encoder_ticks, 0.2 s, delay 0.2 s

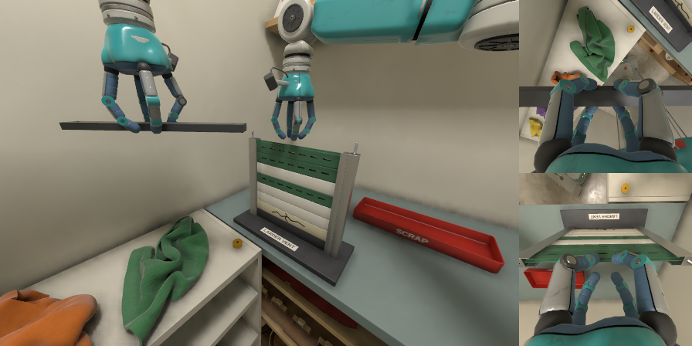R joints 86 38 -65 66 88 -97 54, 570 -183 303, 0 0 -100, 99 -17 0, 28, tips 0 -21 123, 21 0 123, 0 21 123, -21 0 123. L joints 94 37 -70 82 -82 95 1, 495 94 337, 0 -1 -100, 44 -90 1, 36, tips 0 25 122, 25 0 122, 0 -25 122, -24 0 123. Torso joints 512. Base. Head -12 21. Camera 168 -19 365, 91 -19 -36, -20 -98 0
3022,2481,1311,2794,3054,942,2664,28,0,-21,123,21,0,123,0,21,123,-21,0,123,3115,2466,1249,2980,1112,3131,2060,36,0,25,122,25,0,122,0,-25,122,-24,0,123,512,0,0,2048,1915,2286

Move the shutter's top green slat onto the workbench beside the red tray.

2993,2490,1309,2820,3041,967,2662,27,0,-19,123,18,0,123,0,18,123,-18,0,123,3115,2466,1250,2980,1113,3131,2061,22,0,4,112,-4,0,106,0,4,106,6,0,105,512,0,0,2048,1915,2286
